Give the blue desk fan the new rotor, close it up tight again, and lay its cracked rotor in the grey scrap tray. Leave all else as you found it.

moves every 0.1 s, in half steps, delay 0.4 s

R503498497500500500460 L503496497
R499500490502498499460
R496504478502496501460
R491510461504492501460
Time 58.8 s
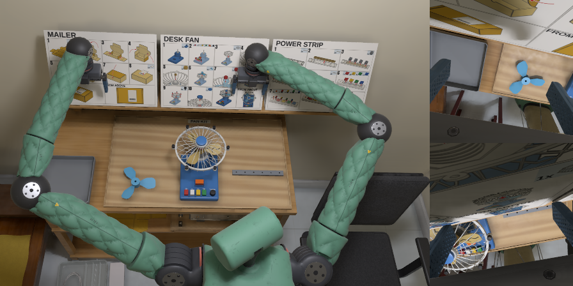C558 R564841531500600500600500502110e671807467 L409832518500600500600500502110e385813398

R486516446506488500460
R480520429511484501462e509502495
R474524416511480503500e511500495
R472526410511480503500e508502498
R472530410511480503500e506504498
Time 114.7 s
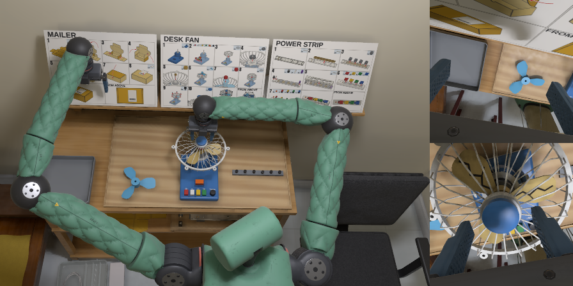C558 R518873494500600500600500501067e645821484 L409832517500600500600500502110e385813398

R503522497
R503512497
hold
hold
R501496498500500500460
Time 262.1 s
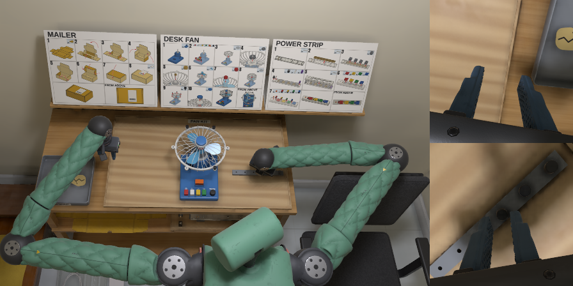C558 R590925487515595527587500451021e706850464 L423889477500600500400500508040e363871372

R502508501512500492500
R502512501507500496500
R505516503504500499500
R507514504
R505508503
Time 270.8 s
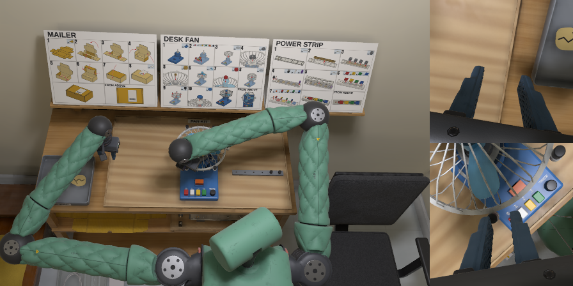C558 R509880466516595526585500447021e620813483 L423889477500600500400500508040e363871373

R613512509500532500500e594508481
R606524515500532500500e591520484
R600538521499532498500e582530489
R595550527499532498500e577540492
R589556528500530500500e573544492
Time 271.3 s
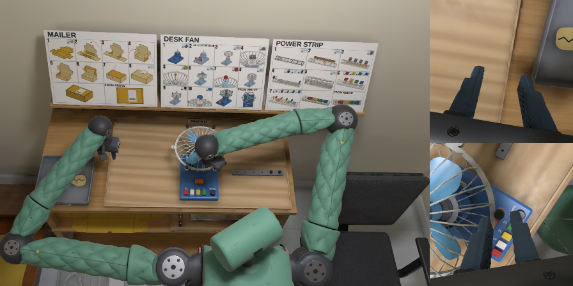C558 R537878468522595521568501427021e645811479 L423889477500600500400500508040e363871373

R590560530500530500500e574548489
R587558529500530500500e569548488
R585560530500530500500e567550487
R588562531500530500500e568550483
R585560530502530499500e563548480
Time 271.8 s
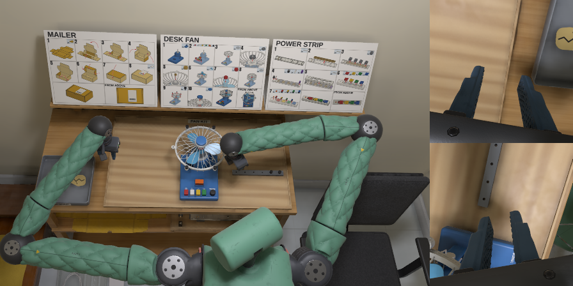C558 R562891475527595514544500410021e670819475 L423889477500600500400500508040e363871373

R585562530502530499500e564550477
R583560528500528500500e558550477
R569560522500522500500e545546483
R550558515500514500500e531540491
R531546506
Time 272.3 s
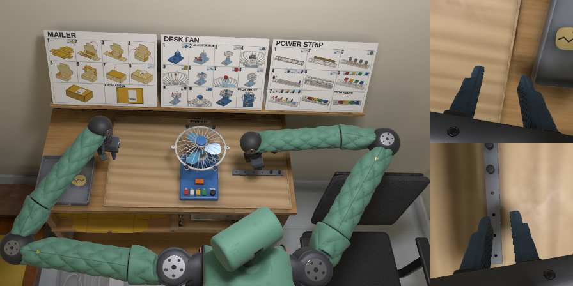C558 R585908484530595505517500401021e690831469 L423889477500600500400500508040e363871373

R517530501502502499500
R508514498
R504504499
hold
hold
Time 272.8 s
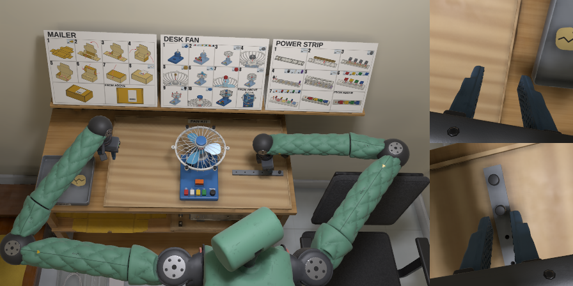C558 R599923489531595500503500400021e702842464 L423889477500600500400500508040e363871372

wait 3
R499498498
hold
R501498498
hold
hold
R506508498
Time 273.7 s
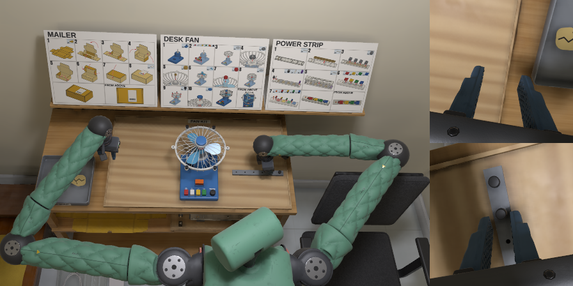C558 R599925489531595501502500400021e703843464 L423889477500600500400500508040e363871372

R510520499
R512526499
R510520499
R506510498
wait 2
R501498498500500500479
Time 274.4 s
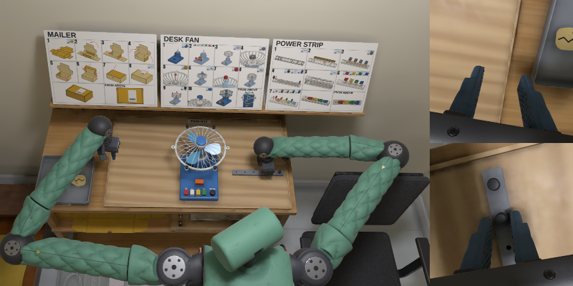C558 R601928489531595501503500400021e704845464 L423889477500600500400500508040e363871372

hold
hold
hold
hold
hold
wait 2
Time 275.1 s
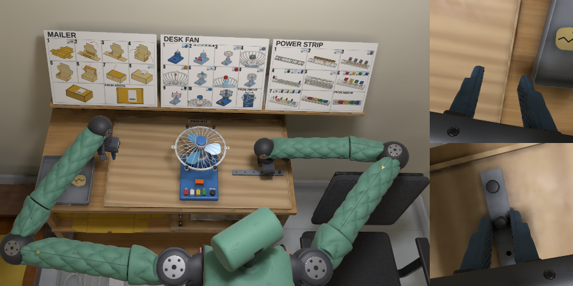C558 R601930489531595501502500400021e704846464 L423889477500600500400500508040e363871372

R502482499
R502466499
R498444499e495472495
R493428498e490460495
R487410498e486456496
R483396499e482454497
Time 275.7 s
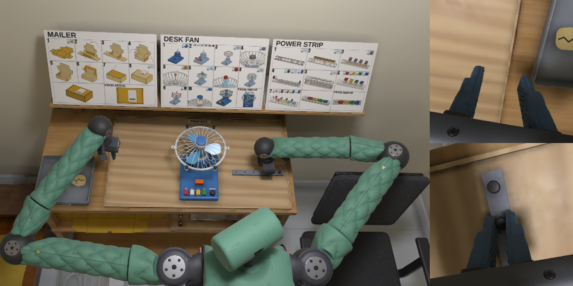C558 R601928489531595501503500400012e704846464 L423889477500600500400500508040e363871372

R481394499e480452497
R481394499e479454498
R479394500e475452499
R473394499e467450501
R460400499e454442505
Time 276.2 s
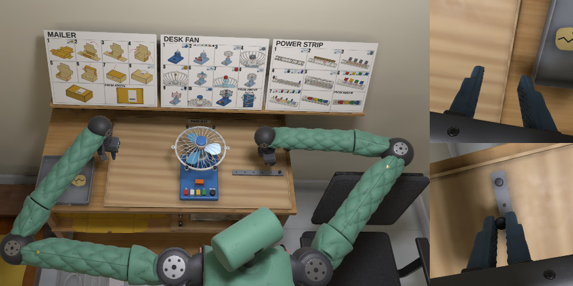C558 R598906489531595501503501400012e703835461 L423889477500600500400500508040e363871372

R446410499e436418502
R432420501e421418508
R420434502e415442522
R409454503e408464535
R401468503e399472541
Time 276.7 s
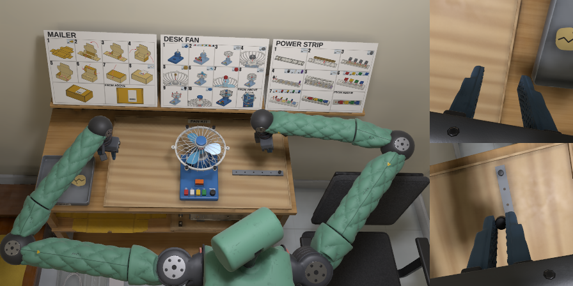C558 R589879489531595501502500400012e696820459 L423889477500600500400500508040e363871372

R397482503e394480543
R397492503e393488541
R394496501e391492540
R394498501e388494536
R397498503e390498531
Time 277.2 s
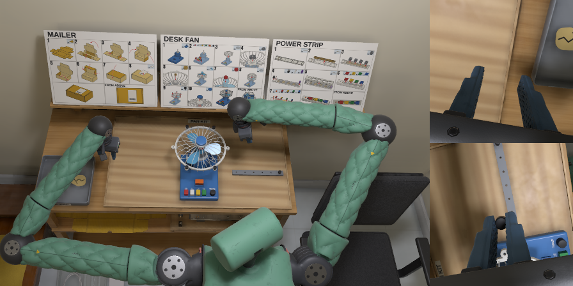C558 R567865490531595501502500400012e674804464 L423889477500600500400500508040e363871373

R395498503e386504531 L503496497
R395498503e387506526
R397498503e387506520
R397498503e386510516
R399498502e387514514
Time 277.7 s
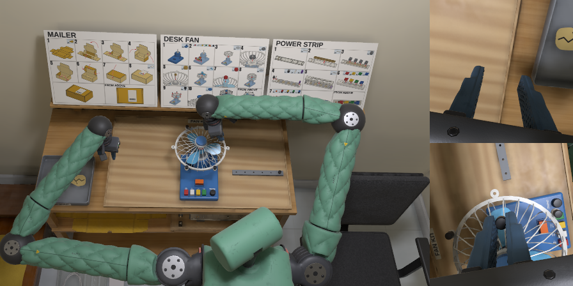C558 R535865491531595501502500400012e646800472 L423889477500600500400500508040e363871373

R402508501e391520512
R413520500e399524510
R426536503
R438550503
R461556501
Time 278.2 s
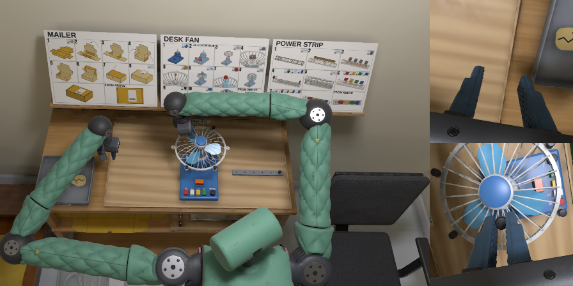C558 R507865492531595501502500400012e618800475 L423889477500600500400500508040e363871373

R479556498
R495544497
R503528497
R506512498
R504502499
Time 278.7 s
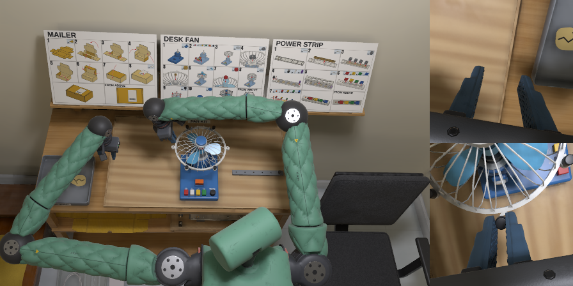C558 R490877493531595501502500400012e599807477 L423889477500600500400500508040e363871373

hold
hold
R503500497
R503504495
R503506497
R501508498
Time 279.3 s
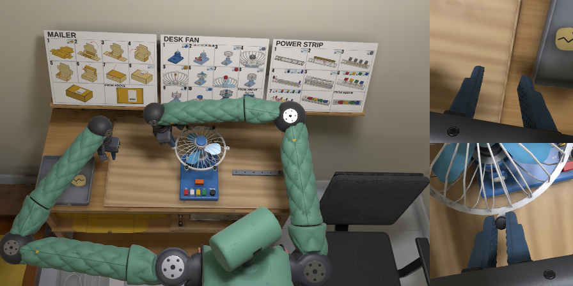C558 R489883493531595501503500400012e597810479 L423889477500600500400500508040e363871373

R501510498
R501508498
R501504498
hold
hold
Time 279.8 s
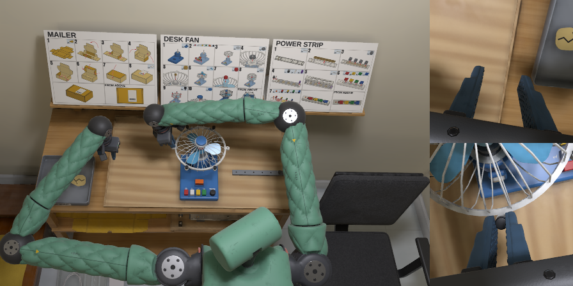C558 R489885493531595501502500400012e597811480 L423889477500600500400500508040e363871373

hold
R504506499
R504514499
R504516499
R504518499e487512504
hold
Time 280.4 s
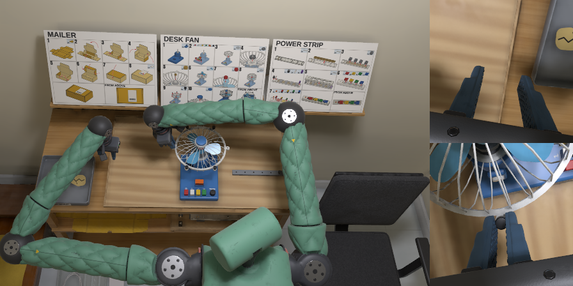C558 R489886493531595501502500400011e597812480 L423889477500600500400500508040e363871373

hold
R503502497
R503496497
R503494497
hold
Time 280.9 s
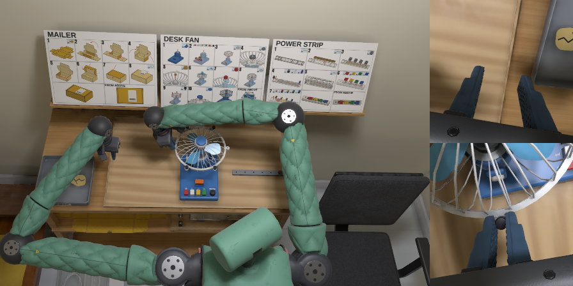C558 R489889493531595501502500400012e597812480 L423889477500600500400500508040e363871373

hold
R503494497500500500510
hold
hold
hold
R498490499
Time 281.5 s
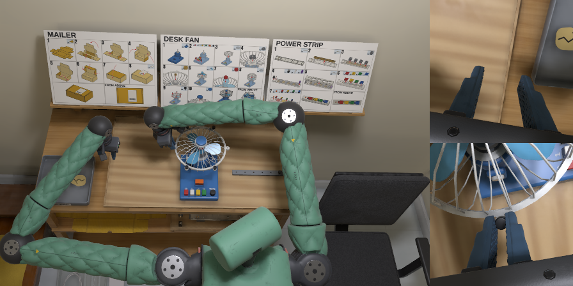C558 R489889493531595501502500400012e597812480 L423889477500600500400500508040e363871373

R494476500
R495464495
R500458492
R515458485
R535462476
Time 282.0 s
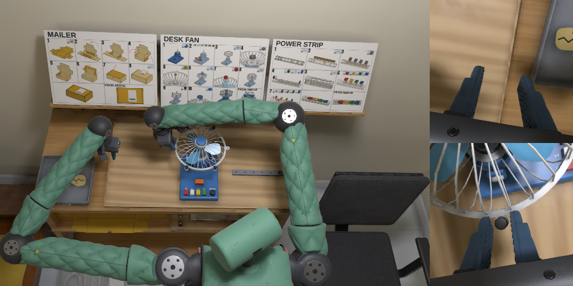C558 R489888493531595501502500400022e597812480 L423889477500600500400500508040e363871373

R556462463
R572458454
R584454451e565470488
R588460452499500498500e570472484
R596470458e577480486
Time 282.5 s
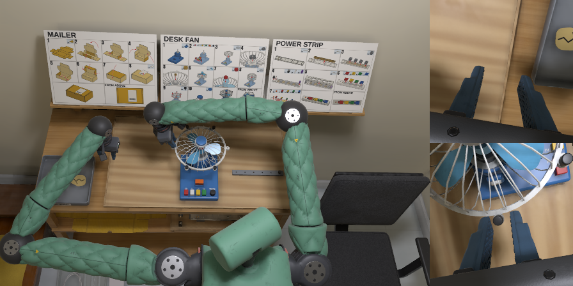C558 R492878490531595501502500400022e600807478 L423889477500600500400500508040e363871373

R601490469
R605508482
R606528492
R601542502e578524503
R598550509499500498500
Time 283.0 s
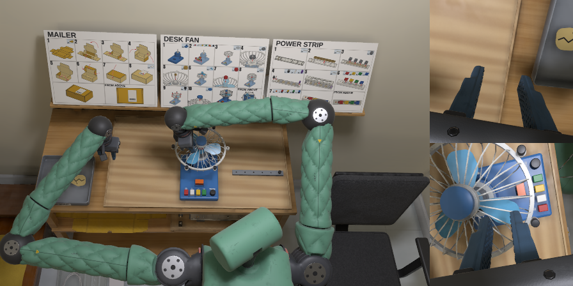C558 R511869479531595502503501400022e622798474 L423889477500600500400500508040e363871373

R596552510
R593552511499500498500
R595554512e572538498
R595554512
R595550510
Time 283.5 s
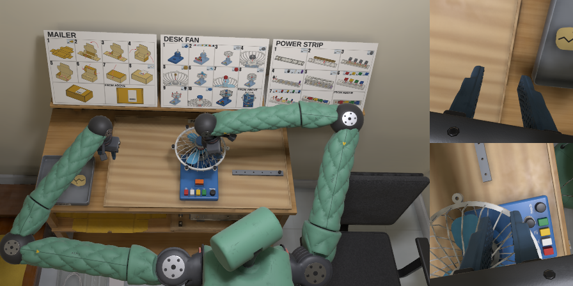C558 R538875478532595501503500400022e648802473 L423889477500600500400500508040e363871373

R595552512501500498500
R593554513e571540486
R591552513e569538480
R593550511e573544477
R593552511e573548477
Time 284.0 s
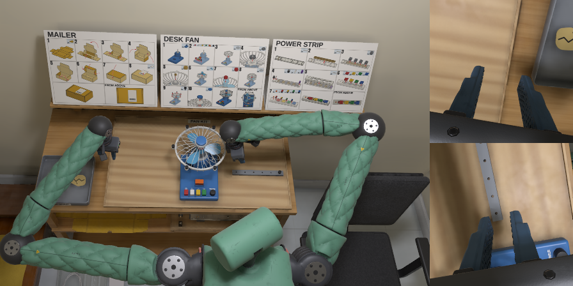C558 R565892482532595501503500400022e671812471 L423889477500600500400500508040e363871373

R593552513e569548474
R591552511499500498500e565544471
R581554508
R564554507
R543548504
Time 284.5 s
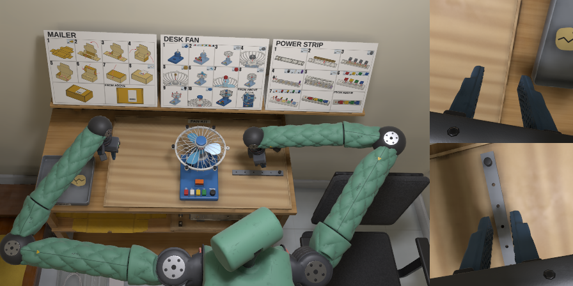C558 R590907486533594501503500400022e692823464 L423889477500600500400500508040e363871372

R523536502
R512522499
hold
hold
hold
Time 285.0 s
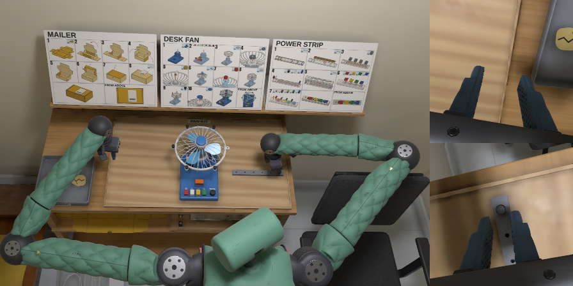C558 R608920489534594501503500400022e707834457 L423889477500600500400500508040e363871372

R506510498
R510522499e498510507
R512526499e498510507
R508520498
R505512496
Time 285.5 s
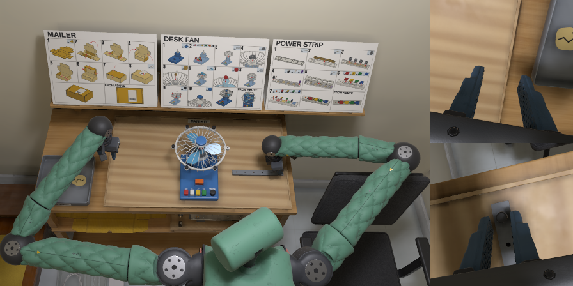C558 R610924489534594501503500400022e708836457 L423889477500600500400500508040e363871372

hold
R502498499
R502496499500500500479
hold
R501498498
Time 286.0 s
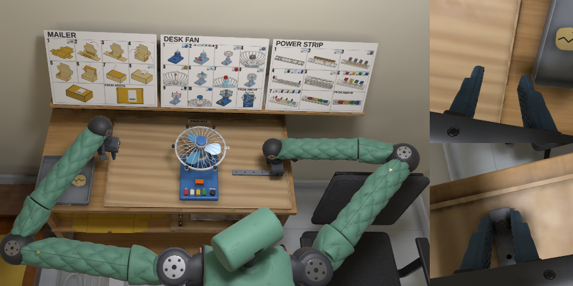C558 R612930489534594501503500400022e709838457 L423889477500600500400500508040e363871372

hold
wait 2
R501484498
R499468498
R494458500
R485452500
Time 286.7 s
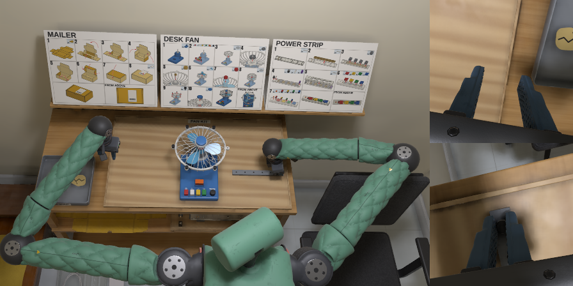C558 R612930489534594501503500400012e709838457 L423889477500600500400500508040e363871372

R469446501e471470515
R455436503e456460521
R441424504e445454526
R433418505e440454530
R426418504e434454531
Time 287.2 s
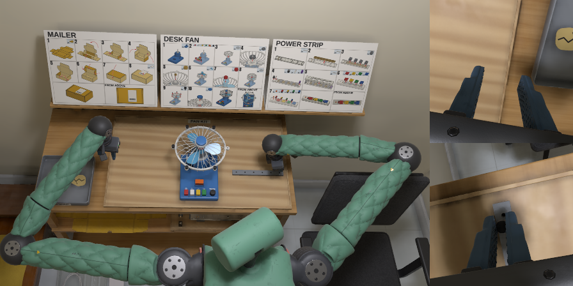C558 R610921489534594501503500400012e708835456 L423889477500600500400500508040e363871372

R424422505e428454531
R420430504e422460533
R414434506e416460533
R408442506
R406448506
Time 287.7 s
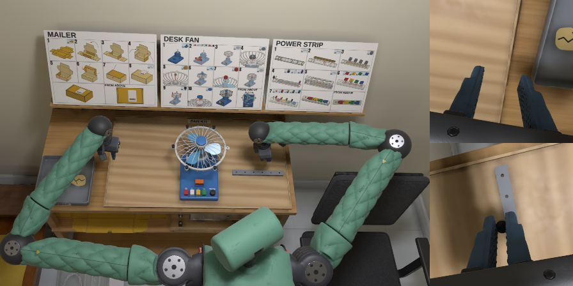C558 R592901491534594501503500400012e695822462 L423889477500600500400500508040e363871372

R404454507
R406460506e404476530
R418466505
R435472504
R457490502
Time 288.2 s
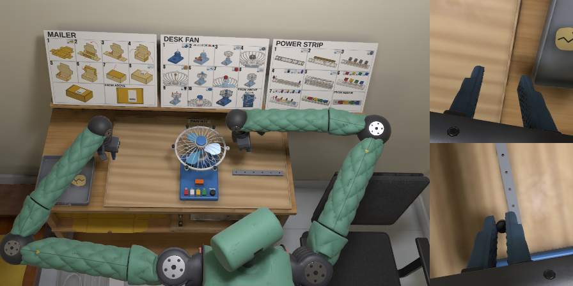C558 R567885493535594500503500400012e673811469 L423889477500600500400500508040e363871373

R475506501
R492516500
R504520499
R508514498
hold
